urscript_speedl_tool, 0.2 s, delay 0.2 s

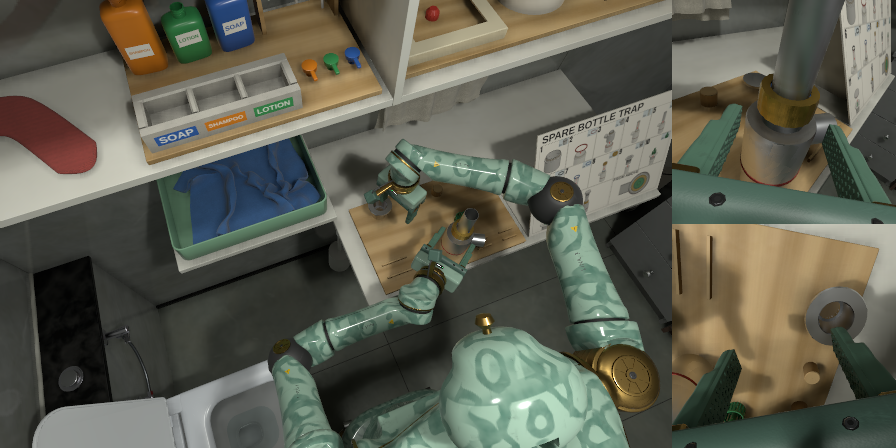R 143 973 508, 1 100 -1, -69 1 72, 76. L 276 964 413, 56 24 80, 82 0 -57, 68. Base. Camera 1898, -1 90 43, 100 1 0

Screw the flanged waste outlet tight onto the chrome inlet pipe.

speedl(in_tool([-0.014, 0.083, 0.052, -0.01, -0.01, -0.38]), a=5) # right
rq_move(80) # right
speedl(in_tool([0.072, 0.002, 0.029, 0.00, 0.00, 0.00]), a=5) # left
rq_move(112) # left
set_base([0.000, 0.000, 0.00])
